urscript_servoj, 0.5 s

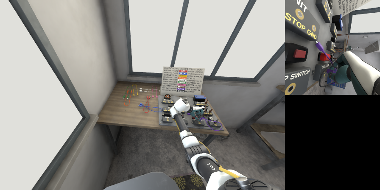R joints 24 22 65 -38 -93 33, 395 -552 63, -61 -40 -68, 51 -86 5, 0, tips 13 38 124, 16 58 126, 7 45 62, -10 43 55, -22 42 51. Torso joints 372. Base. Camera 78 -12 666, 74 -20 -64, -25 -97 1
servoj([0.4237, 0.3860, 1.1382, -0.6672, -1.6164, 0.5725])
rq_move(255)
set_thumb([0.013, 0.038, 0.124])
set_index([0.016, 0.058, 0.126])
set_middle([0.007, 0.045, 0.062])
set_ring([-0.010, 0.043, 0.055])
set_little([-0.022, 0.042, 0.051])
set_torso([0.372])
set_base([0.000, 0.000, 0.0000])

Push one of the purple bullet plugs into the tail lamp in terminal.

servoj([0.4161, 0.3833, 1.1383, -0.6672, -1.6138, 0.5786])
rq_move(254)
set_thumb([0.018, 0.062, 0.114])
set_index([0.021, 0.032, 0.114])
set_middle([0.007, 0.045, 0.063])
set_little([-0.021, 0.042, 0.051])
set_base([0.000, 0.000, -0.0002])
